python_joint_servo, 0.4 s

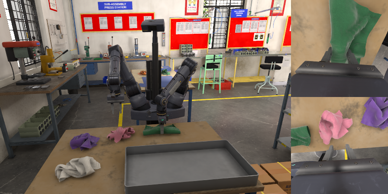R joints 6 7 -5 110 -22 60 -1, 378 -323 166, 0 0 -100, 1 -100 0, 40. L joints -19 52 16 99 -42 49 -27, 419 -20 24, 0 0 -100, -100 2 0, 46. Torso joints 479. Base. Camera 1583 -213 665, -95 7 -32, 8 100 -3
right.servo_j([0.104, 0.129, -0.088, 1.920, -0.381, 1.051, -0.016])
right.gripper.move(0.040)
left.servo_j([-0.333, 0.915, 0.283, 1.735, -0.729, 0.854, -0.476])
left.gripper.move(0.046)
torso.move(0.479)
base.move(0.000, 0.000, 0.000)

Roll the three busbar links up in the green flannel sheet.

right.servo_j([0.104, 0.128, -0.088, 1.921, -0.381, 1.050, -0.016])
left.servo_j([-0.328, 0.888, 0.299, 1.729, -0.708, 0.888, -0.494])
left.gripper.move(0.037)
